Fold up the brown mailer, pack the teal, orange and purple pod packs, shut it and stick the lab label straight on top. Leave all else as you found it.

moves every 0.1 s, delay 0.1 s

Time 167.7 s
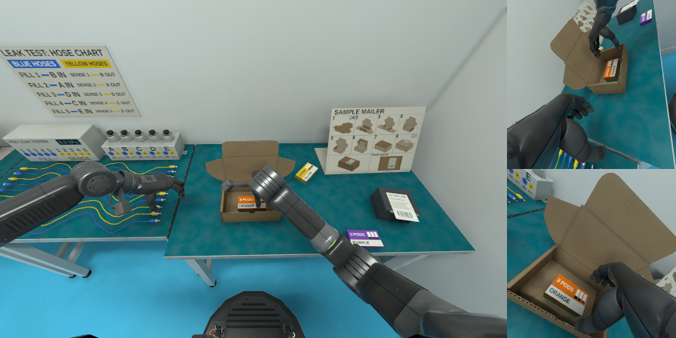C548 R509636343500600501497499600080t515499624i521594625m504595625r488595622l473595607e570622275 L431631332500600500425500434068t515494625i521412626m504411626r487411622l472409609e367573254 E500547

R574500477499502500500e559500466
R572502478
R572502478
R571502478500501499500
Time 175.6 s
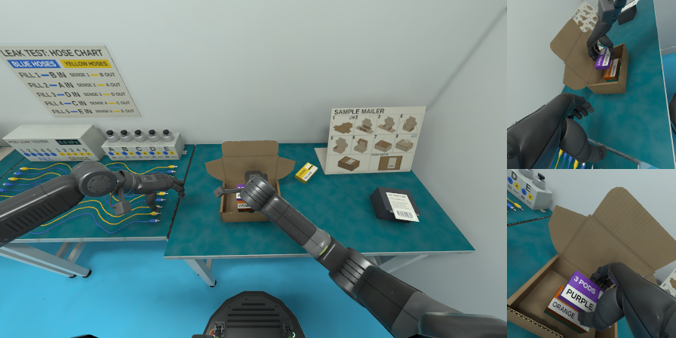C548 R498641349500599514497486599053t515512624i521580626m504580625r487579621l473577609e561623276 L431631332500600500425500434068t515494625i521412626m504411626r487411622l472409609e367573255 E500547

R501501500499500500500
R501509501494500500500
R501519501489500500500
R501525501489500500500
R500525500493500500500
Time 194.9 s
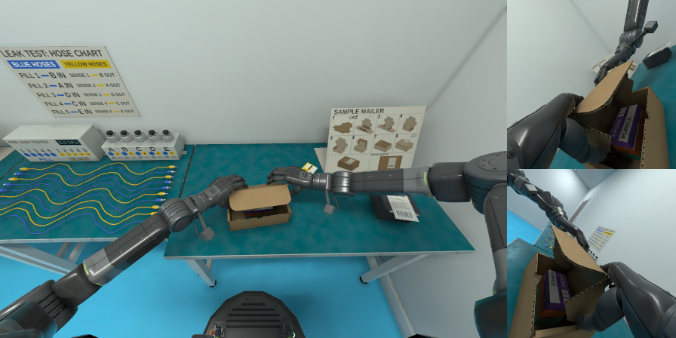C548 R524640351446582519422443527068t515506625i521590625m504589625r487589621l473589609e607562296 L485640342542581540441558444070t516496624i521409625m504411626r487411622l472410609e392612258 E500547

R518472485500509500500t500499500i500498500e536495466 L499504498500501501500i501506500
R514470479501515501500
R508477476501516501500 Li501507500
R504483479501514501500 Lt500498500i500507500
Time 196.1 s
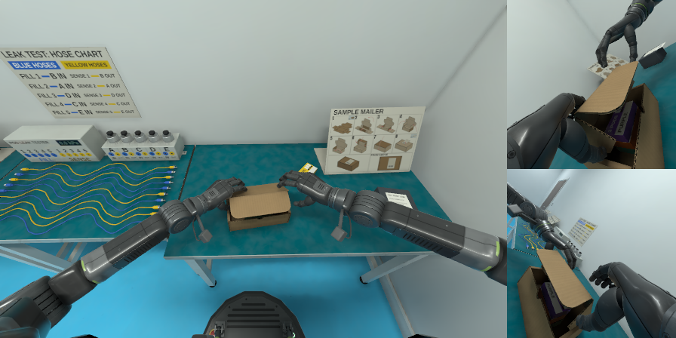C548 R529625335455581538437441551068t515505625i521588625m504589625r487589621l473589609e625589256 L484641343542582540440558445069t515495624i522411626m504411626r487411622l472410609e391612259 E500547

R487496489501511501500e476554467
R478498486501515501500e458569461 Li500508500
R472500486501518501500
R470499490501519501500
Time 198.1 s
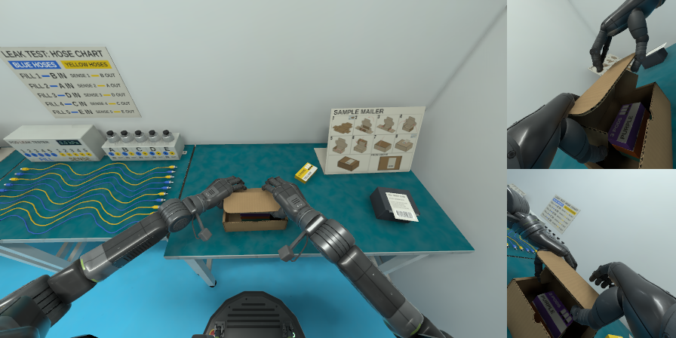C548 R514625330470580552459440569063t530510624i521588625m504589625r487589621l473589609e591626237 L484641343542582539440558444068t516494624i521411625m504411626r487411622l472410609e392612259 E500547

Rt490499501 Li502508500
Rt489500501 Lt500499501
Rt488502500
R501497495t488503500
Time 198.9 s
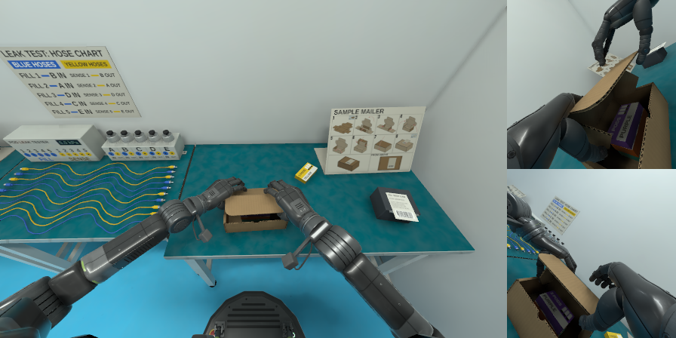C548 R516622324470579553460439568066t509508624i521588625m504589625r487589621l473589609e593625229 L484641342542582539440558444068t516495625i523413625m504411626r487411622l472410609e392612258 E500547

R488472490500508501500t506498500 Li499506501
R479478499500509501500
R472486506500509501500e443518508
R474494507500507500500e457512510 Li500505500
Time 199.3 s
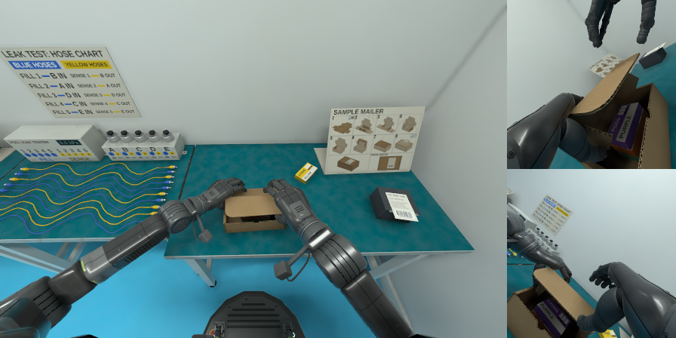C548 R511613320475579556469438572067t514506624i521588625m504589625r487589621l473589609e576632230 L484641342542582539440558444067t515495625i522413626m504411626r487411622l472410609e392612259 E500547

R485498505e479505507
Re495501503 Li499504500
hold
Lt500497499
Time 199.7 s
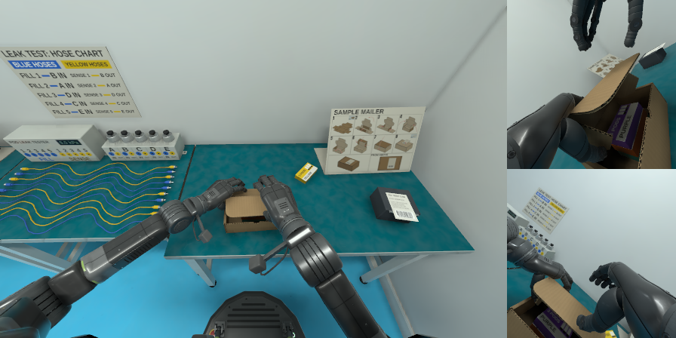C548 R506612322478579557472438574068t515506624i521588625m504589625r487589621l473589609e570633231 L485642342542582539440558444067t515495625i521413626m504411626r487411622l472410609e392612259 E500547

Li500503499
hold
R501499502
Li500503500
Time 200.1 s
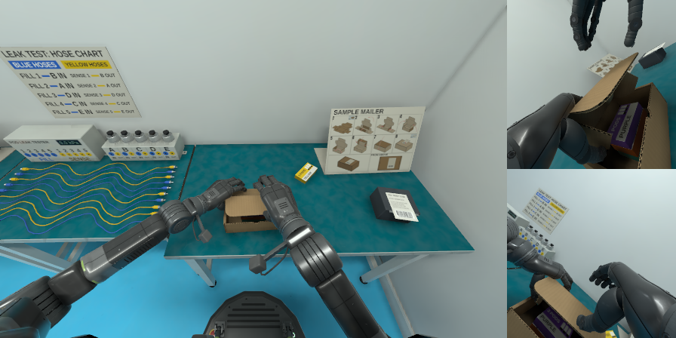C548 R506612322477579557472438574068t515506624i521588625m504589625r487589621l473589609e570633232 L485642342542582539440558444067t515494624i521412625m504411626r487411622l472410609e392612259 E500547

hold
Li500503501
Lt501498501
hold
R501500501 Lt501500501i500502501m500499500r500498500l500498499
L498498501499502501500t501505501i501496501m500494500r500494500l500494498
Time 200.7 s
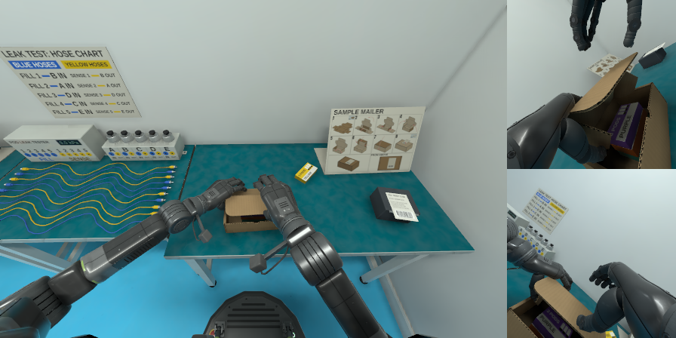C548 R506612322477579558472438574068t515506624i521588625m504589625r487589621l473589609e571633232 L485641342542582539440558444067t515494624i521412626m504411626r487411622l472410609e392612259 E500547

L496495501499503502500t501507500i501495500
L495495501498507503500t501506500i501496500
R501500501 L496497500497510503500t501504499i500498499
R502504502 L496499501497512504500i500499500
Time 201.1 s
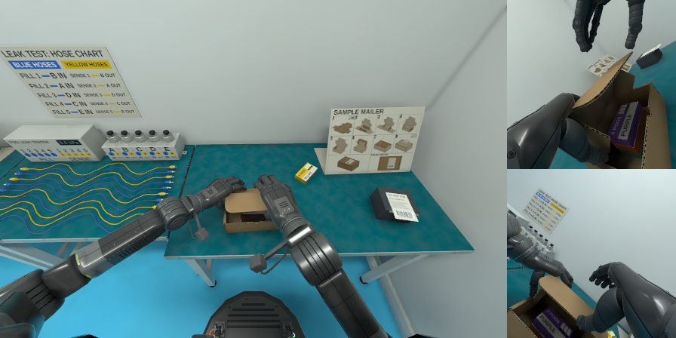C548 R506612322477579558472438574068t515506624i521588625m504589625r487589621l473589609e571633232 L483640342542584535435555447081t515502625i521406626m504406626r487406622l473405607e386602266 E500547

R503508503 L497501501497511504500t500496500i500501500m500501499r500504500l500503501
R503510503500499500500 L499503500497508504500t499489502i500505501m500502500
R504510503 L501505499496506504500t499487502i501508501m500503500
R504510502500498500500 L502505497t499493501i501507501m500501500
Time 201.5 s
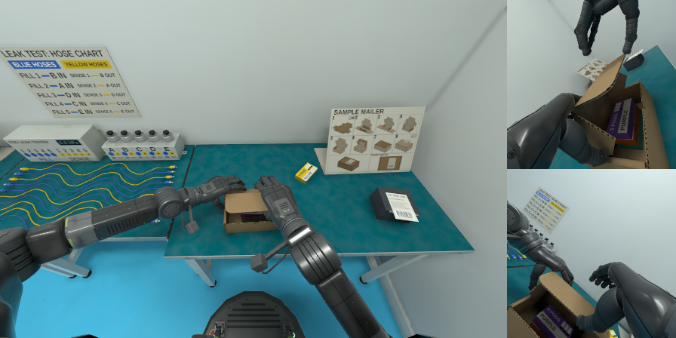C548 R507615323477579557472438573068t515506624i521588625m504589625r487589621l473589609e573633230 L482641342542587527426550454078t515498625i520403625m504407625r487409622l473410609e383586278 E500547

R503510502 L501503499499502502500t500498500m500501500r500502500l499498500
R502507502 Lt500501500i500505501
Lt501502499i500504500
Lt501503499i500503500m500499500
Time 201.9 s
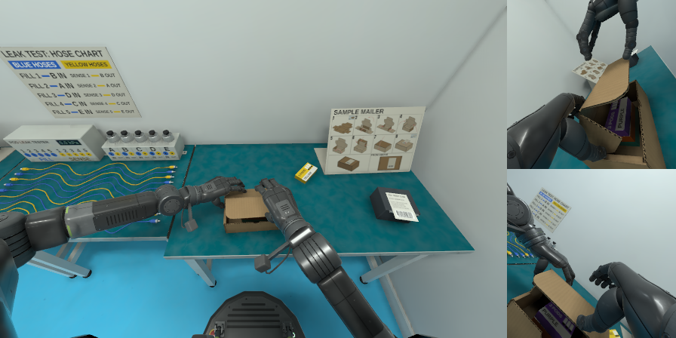C548 R507618324476579557471438573068t515506624i521588625m504589625r487589621l473589609e575632230 L482641342541588525424548456074t514496625i521405625m504408625r487411622l473410609e383583281 E500547

hold
Lt501503500
Li500502501
R501499502
R501498505 Lt501503500
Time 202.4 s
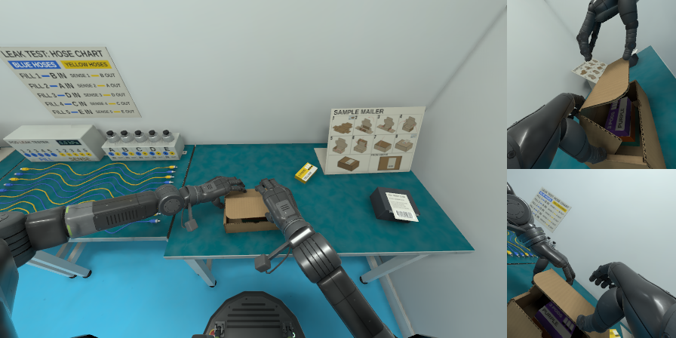C548 R507618324476579557471438573068t515506624i521588625m504589625r487589621l473589609e575632230 L482641342541588524424548456076t514497625i521404625m504407625r487411622l472409609e383583281 E500547

R501501507499500500500 Lm500499500
R500507508498500499500
R500513506497500499500
R500515504
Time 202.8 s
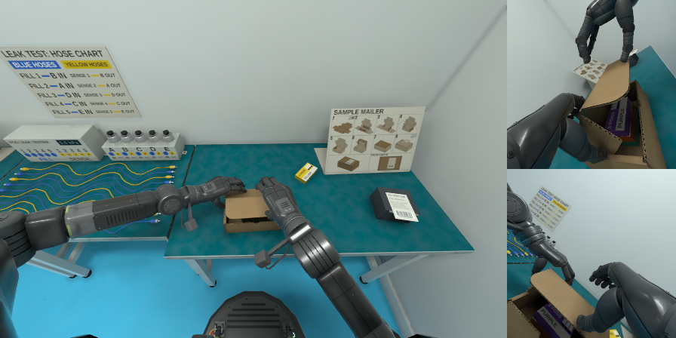C548 R507620327477580556470440574068t515506624i521588625m504589625r487589621l473589609e575632232 L482641342541588524424548456077t514497625i521404625m504407625r487411622l472409609e383583281 E500547

R500517502 Li500502500
R500519503
R500519506t500499501
R500518508
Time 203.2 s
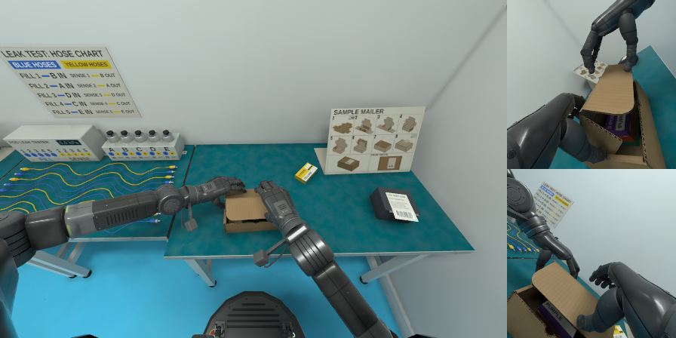C548 R507627328477581555470441575067t515506624i521588625m504589625r487589621l473589609e575632230 L482641342541588524424548456076t514497625i521404625m504407625r487411622l472409609e383583281 E500547

R500517510
R500514511
R500512511
R500511511
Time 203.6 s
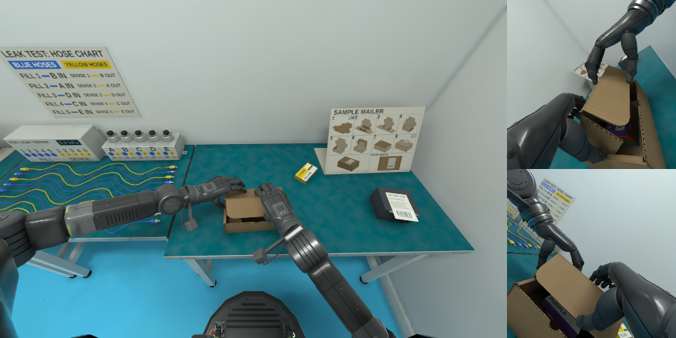C548 R507633331477581555470441575068t515505625i521588625m504589625r487589621l473589609e575632231 L482641342541588524424548456076t514497625i521405625m504407625r487411622l472409609e383583281 E500547

R500508509
R500503506t500499499
hold
hold
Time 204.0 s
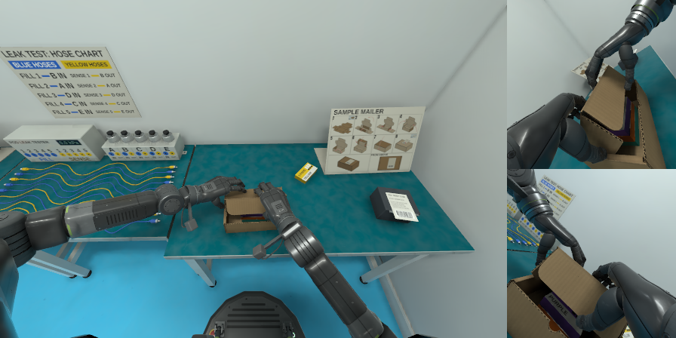C548 R507635334477581555470441575069t515504624i521588625m504589625r487589621l473589609e574633232 L482641342541588524424547456076t514497625i521405625m504407625r487411622l472409609e383583281 E500547

Rt500501500
R501500501499500500500
R499501504493500497500e502500518
R498502506486500494500e500499533
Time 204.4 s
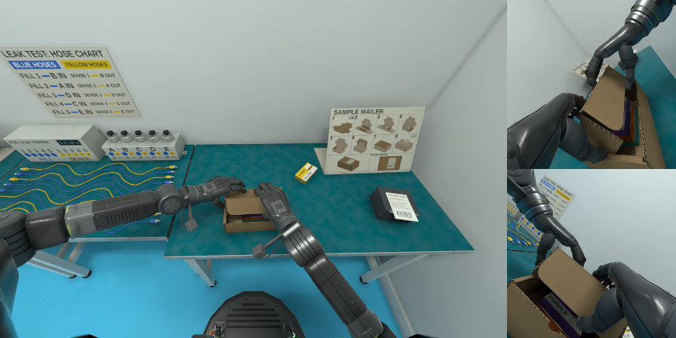C548 R507635334477581554470442576069t515504624i521588625m504589625r487589621l473589609e575633234 L482641342541588524424547456076t514497625i521405625m504407625r487411622l472409609e383583281 E500547

R497504508482500492500t500502500
R498506507481500492500
R498509506483500493500
R498512504484499494500t499503501
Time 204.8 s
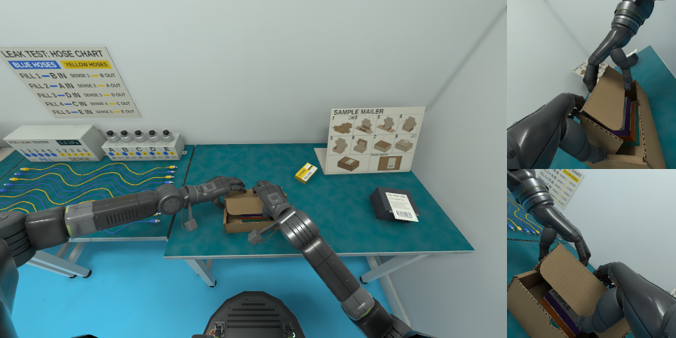C548 R506638336486593533465464587070t516504624i521590625m504589625r487589621l473589609e572632249 L482641342541588524424547456076t514497625i521405625m504407625r487411622l472409609e383583281 E500547

R499514503487499495500
R499514502488500495500 Lt501505499m500499500r500494500l500495498
R500512500489500495500t499505500i500495500e496497516
R500511498490500496500e501495518 Lt501506499
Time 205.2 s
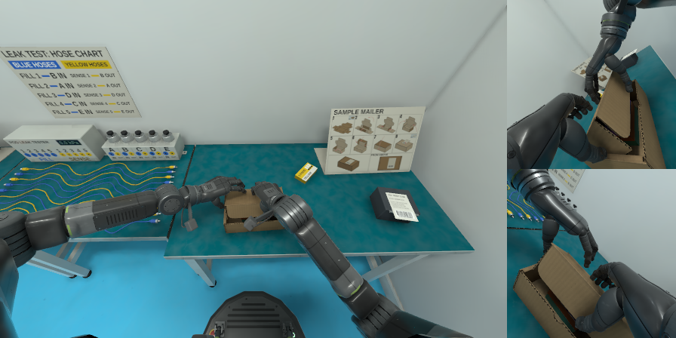C548 R506642336492598518464481591072t515503625i521591625m504590625r487589621l473589609e569631256 L482642342541588524424547456075t514497625i521406625m504406625r487408622l472407608e383583281 E500547

R501510494490500496500t499506500i500496501e505495515 Lt501507499
R502509489491500496500i500496501m501498501e505496509 Lt501507499
R502508483492499496500i500495501e503498502 Lt501507499
R502509478493499497500t499507500i500493501m501494501e503501495 Lt501508499
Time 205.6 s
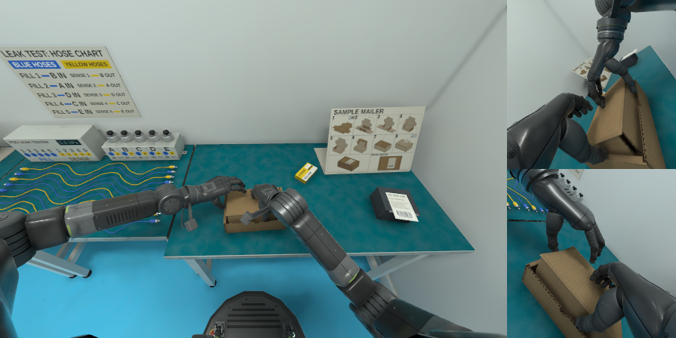C548 R506644333497600507463492593073t515504624i521591625m503593625r487589621l473589609e571629259 L482641342541588524424547456077t515498624i521406625m504406625r487405622l472404607e383583280 E500547

R501509477494500498500t499504500i500494500m501493500
R502507480496500499500t500498500 Lt501508499
R501505487i500501500 Lt501509499
R502501494t501496500i500503500m500497500 L498500498
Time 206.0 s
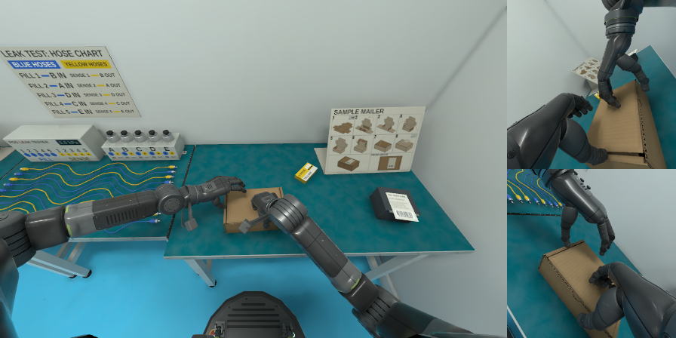C548 R506647326499600501462498593063t514508625i521584626m505588625r487589621l473589609e571630256 L482641342541588524424547456078t515499624i521406625m504406625r487405622l472404607e383583281 E500547

R506484498503500502500i500504500 L487488496499499502500
R514467500508499504500 L473476492497498504500t500508499
R528464500511499505500m500502500 L462472487497498505500t499498500
R541474500511499505500m500503500 L457480483497498505500t499494501
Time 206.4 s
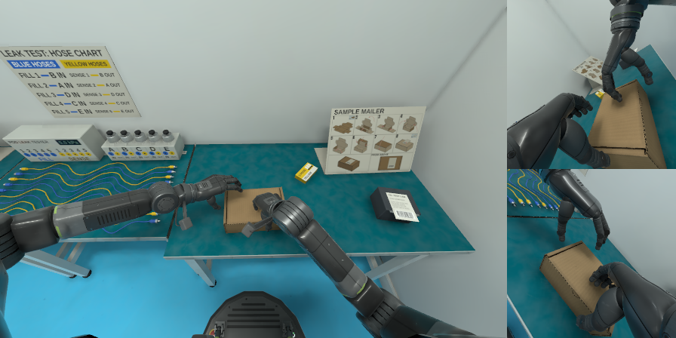C548 R509639325496600507462492592066t515505625i521588626m504585625r487589621l473589609e577629254 L475636340537590523423544453086t516507623i521406625m504406625r487405622l472404607e377577274 E500547

R551484501511499505500 L460488483497499504500
R553488503511499505500 L468492486498499503500
R552490503511499505500 L481495492
R550491503511499504500 L493498496499500501500
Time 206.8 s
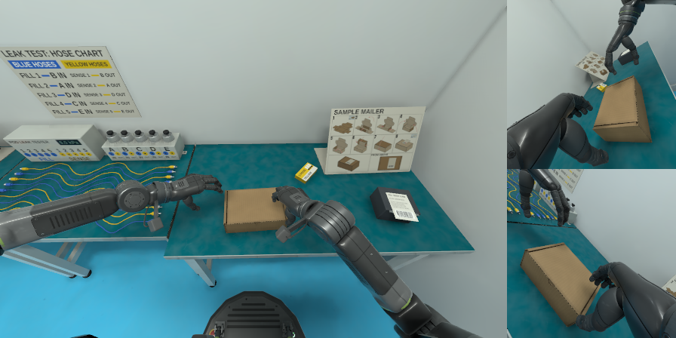C548 R528633326489597522462476589068t515505625i521588626m504588625r487589621l473589609e597623243 L460631334532592521422539451080t515501624i521406625m504406625r487405622l472404607e369570265 E500547

R544491503510499504500 L500499500
R538493503508500503500
R523495502505500502500
hold
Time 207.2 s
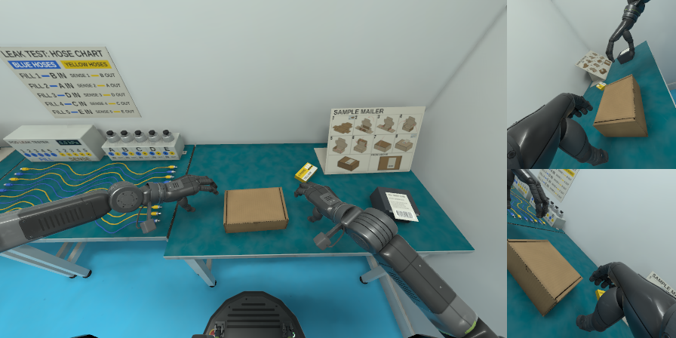C548 R544629327485593534462463585068t515505625i521588626m504588625r487589621l473589609e610614233 L459631334532593520422538451080t515501624i521406625m504406625r487405622l472404607e369570265 E500547

hold
hold
hold
hold
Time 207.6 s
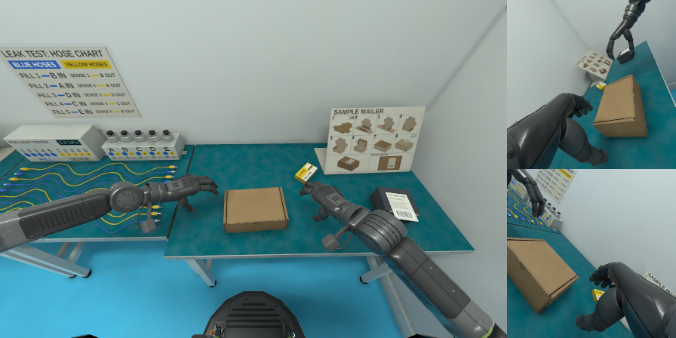C548 R545629328484592535462462584068t515505625i521588626m504588625r487589621l473589609e610614232 L459631334532593520422538451080t515501624i521406625m504406625r487405622l472404607e369570265 E500547

R500501500 L501500501
L501500502
hold
hold
hold
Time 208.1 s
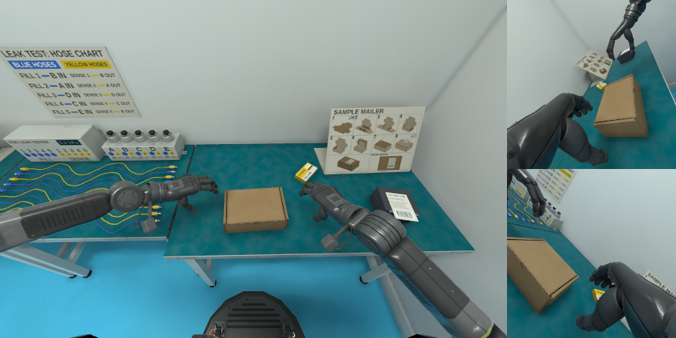C548 R545629328484592535462462584068t515505625i521588626m504588625r487589621l473589609e610614232 L459631334532593520422538451080t515501624i521406625m504406625r487405622l472404607e369570265 E500547

B497499500
B486496502
R501499499 B472492503
B464489504
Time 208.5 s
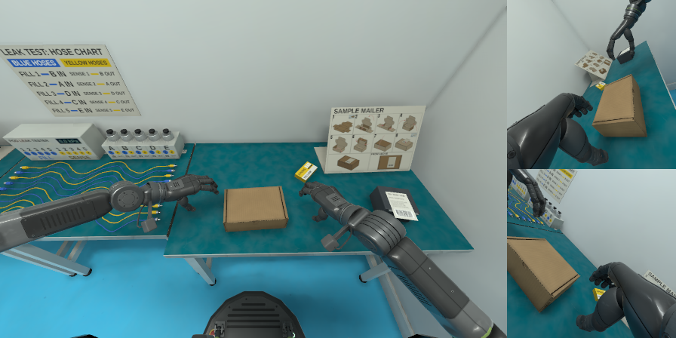C549 R545630326484593534462463585068t515505625i521588626m504588625r487589621l473589609e611613229 L459632333532593519422538450080t515501624i521406625m504406625r487405622l472404607e370570262 E500547

L502496493 B467490504
B480494503
hold
hold
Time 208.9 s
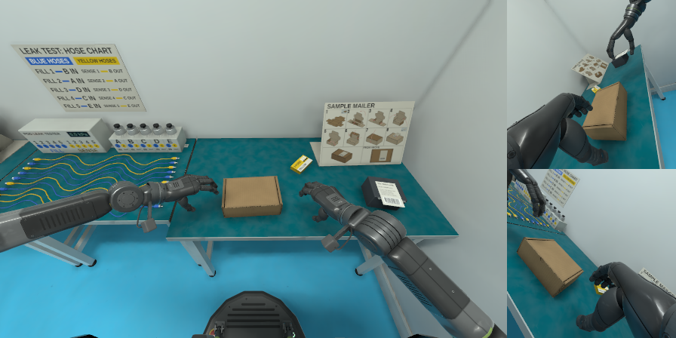C548 R544629329484592535462461584068t515505625i521588626m504588625r487589621l473589609e609614236 L458631336532592521422538451080t515501624i521406625m504406625r487405622l472404607e368571269 E500547

hold
hold
hold
hold
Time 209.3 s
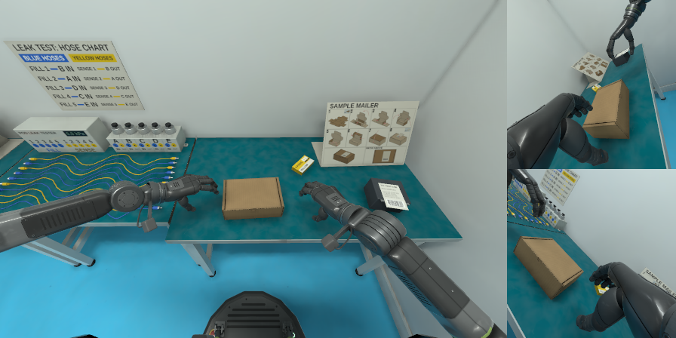C548 R545629327484593534462462585068t515505625i521588626m504588625r487589621l473589609e610614231 L459632334532593520422538451080t515501624i521406625m504406625r487405622l472404607e370570265 E500547

hold
hold
hold
hold
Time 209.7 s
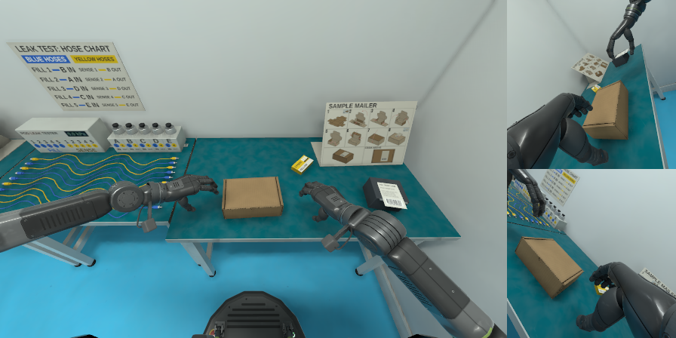C548 R545629327484592535462462584068t515505625i521588626m504588625r487589621l473589609e610614232 L459631334532593520422538451080t515501624i521406625m504406625r487405622l472404607e369570265 E500547

R527501497502502500500m500499500r500499500l499500500 L508501517497508508500i500501500m500501500l500505502
R554502493504504501500t500506500i500494500m500493500r500493500l500495500 L516503534495517515500t500494500i500506500m500507500r500506500l500513503
R573504490508509501500t500511500i500489500m500488500r500488500l500490500 L524502547494523520500t500488500i500512500m500512500r500511500l500518502
R573504491512513502500t500511500i500489500m500488500r500488500 L524503547493523520500t500489500i500512500m500512500r500511500
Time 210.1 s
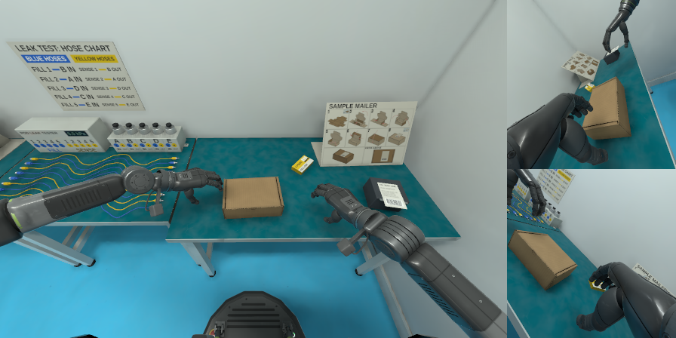C548 R561630326486590540467457584057t515510625i521583626m505582626r487583622l473583611e619603220 L463633344520597510409522465068t515496625i521412625m504412625r487411622l473417610e378573280 E500547

R571504489515515502500t500510500i500489500m499488500r500488500l499495498 L523502546493522520500t500489500i500511500m500512500r500511500l500510500e557496565
R571504489516516501500t500510500i500495500m499495500r500495500l499494499 L519502542494521519500t500490500i500512500m500512500r500512500l500505500e561492559
R570504488516517501500t500504500i500494500m500495500r500495500l500496500 L512501527496514513500t500490500i500511500m500511500r500512500l500504500
R571505489516517501500t500503500i500496500l500495500 L505500512t500490500i500505500m500505500r500506500
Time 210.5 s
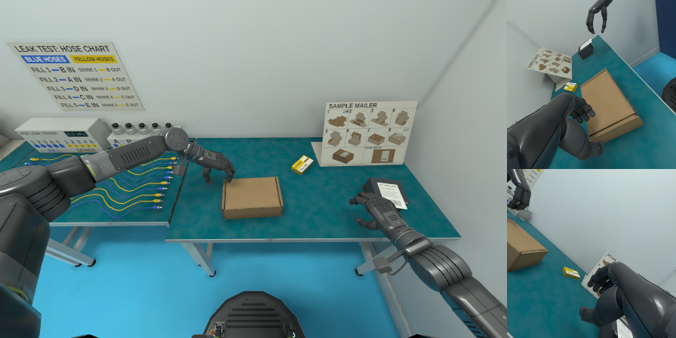C548 R588631322493580560485440579035t515522625i521573626m504571626r487572622l472575609e613599199 L470634359498600499401498490040t515483625i521427626m504427625r487426622l473427609e399571301 E500547

R570504489516517501500t500502499i500497499 L499500501500501502500t500497499i500503499r500504500
R569505490516517501500t500511498i500494499m500497499 Lt501484497i500510498m500506499
R567511494516517502500t500502500i500498500m500499500 Lt500498500i500502500m500502500
R563519501515516502500t500506499i500496499m500498499 Lt501490498i500504499m500503499
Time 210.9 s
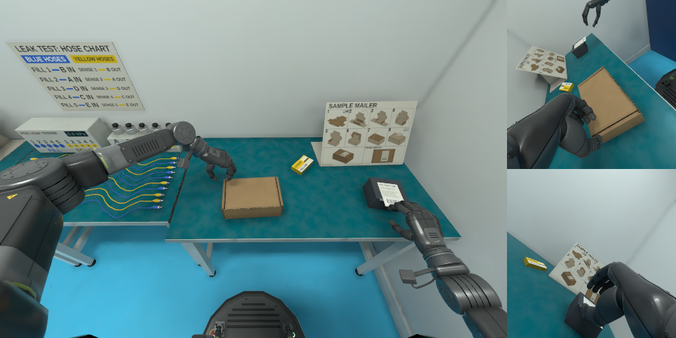C548 R616633319507565576503424565024t515528624i521567625m504568625r487570622l472572609e604603192 L470634360496600499400496491021t516471623i521435624m504433625r487430622l472428609e400571302 E500547

R546531513510512501500t500496501i500502500m500501500 L499500501t499505501i500496501m500498500
R526539523505506500500
R511537524502502500500
R505528519
